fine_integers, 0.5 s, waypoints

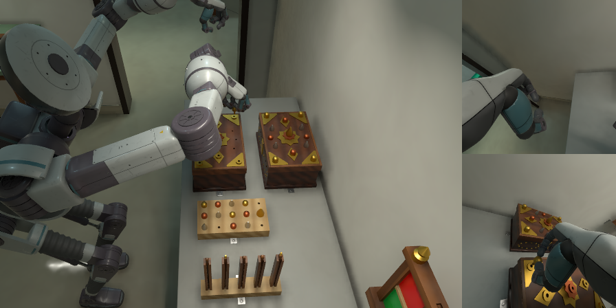R 692 277 179, 0 0 -100, 87 -50 0, 5, tips 25 39 134, 29 74 136, 9 56 79. L 622 557 375, -1 0 -100, -77 -64 1, 10, tips 24 -37 133, 26 -79 135, 9 -54 93. Base. Camera 587 -807 1130, 6 66 -74, 100 -6 2
69207,27737,17915,27161,15747,71,537,2497,3908,13384,2941,7377,13632,884,5593,7885,62227,55711,37540,28412,-13274,-109,960,2404,-3658,13304,2643,-7917,13504,877,-5400,9297,0,0,0

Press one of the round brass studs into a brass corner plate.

69129,27671,16108,27161,15748,69,0,2708,5401,12683,2988,6016,12849,885,5536,7904,62263,55715,37506,28412,-13274,-110,1025,2407,-3580,13320,2605,-7924,13500,877,-5401,9329,2,7,0
